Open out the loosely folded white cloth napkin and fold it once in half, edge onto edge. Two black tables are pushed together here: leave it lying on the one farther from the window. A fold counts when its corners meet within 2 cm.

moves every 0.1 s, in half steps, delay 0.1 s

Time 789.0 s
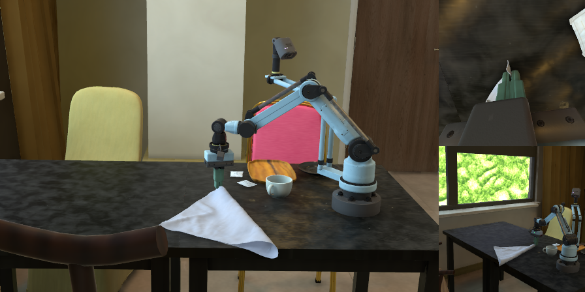C516 R503674733500600500597500524007

R499484498500492500539
R496472497500482500500
R494446492500466500500
R491426482500452500529
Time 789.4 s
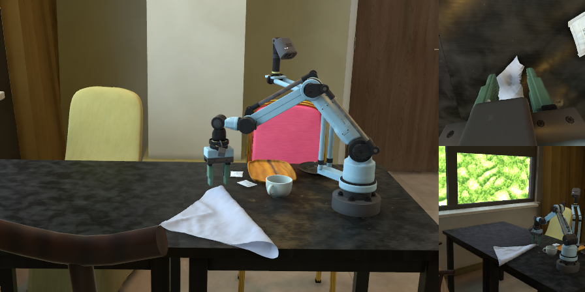C516 R503669733500600500595500533046

R486432451500440500500
R483454419500434500500
R484480398501432502500
R487500390500432500500
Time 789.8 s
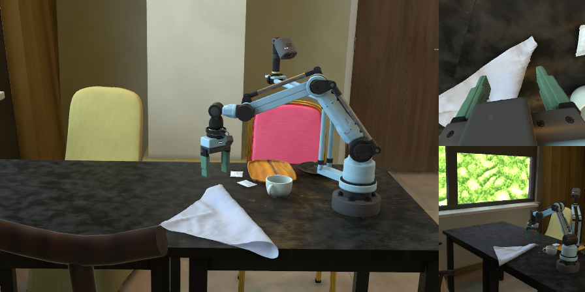C516 R500657721500600500572500569075

R488510387500432500500
R489512385500430500500
R487512386498430501500
R488514387498430501500
